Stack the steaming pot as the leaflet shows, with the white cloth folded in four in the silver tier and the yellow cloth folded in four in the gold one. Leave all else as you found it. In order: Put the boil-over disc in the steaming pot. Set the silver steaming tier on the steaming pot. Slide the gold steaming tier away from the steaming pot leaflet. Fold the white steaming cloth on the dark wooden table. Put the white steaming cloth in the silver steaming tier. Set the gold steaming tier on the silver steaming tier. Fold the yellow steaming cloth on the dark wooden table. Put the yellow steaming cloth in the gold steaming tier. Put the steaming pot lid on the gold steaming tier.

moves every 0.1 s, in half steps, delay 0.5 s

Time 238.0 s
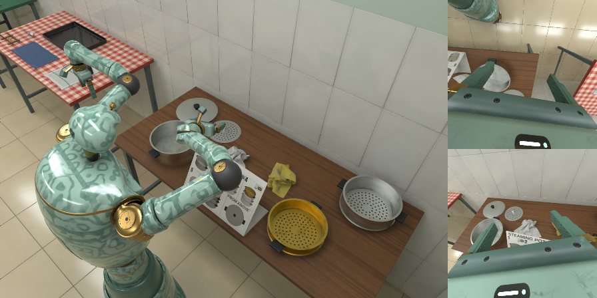C546 R491741517538549578590499457110e502698414 L340746582500600500436500577110e401713549

R517532392491568549500e501504452
R503526402492562545500e500504453
R494520412490558541500e499506463
R487516422491552536500e498506465
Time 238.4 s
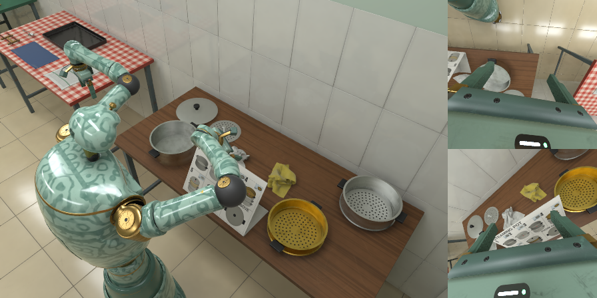C546 R510752491547576545540527413110e505698400 L340746582500600500436500577110e401713549

R484510432490546534500e498508465
R482506443491538529500e499508470
R481504453492532525500e498506475
R481502461492528522500e498504480
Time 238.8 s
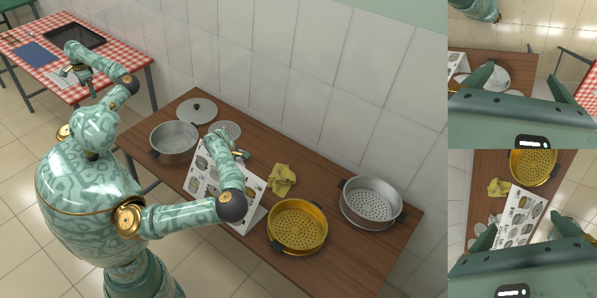C546 R513758468533593519484526405110e506699388 L340746582500600500436500577110e401713549

R484500469493522518500e498504483
R488498477495516512500e499504486
R491500485498510509500
R495500491498504506500
